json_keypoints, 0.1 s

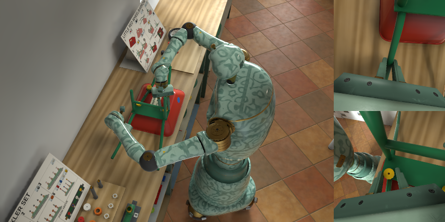R 395 13 960, -27 47 -84, 87 49 0, 33. L 562 178 896, -5 -34 -94, -99 14 0, 15. Base. Camera 68 1038 2391, 17 -57 -80, -96 -30 0
{"right": {"points": [427.3, -43.0, 1061.6, 372.1, 0.2, 960.6, 418.7, 26.3, 960.4]}, "left": {"points": [567.9, 219.1, 1009.2, 544.7, 180.9, 896.4, 579.7, 176.0, 896.4]}, "base": [0.0, 0.0, 0.000]}

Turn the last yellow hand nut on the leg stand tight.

{"right": {"points": [445.8, -28.4, 1061.1, 378.3, -5.4, 961.0, 413.4, 34.7, 960.8]}, "left": {"points": [568.0, 219.4, 1009.3, 552.2, 180.2, 896.5, 572.3, 177.3, 896.5]}, "base": [0.0, -0.1, 0.000]}
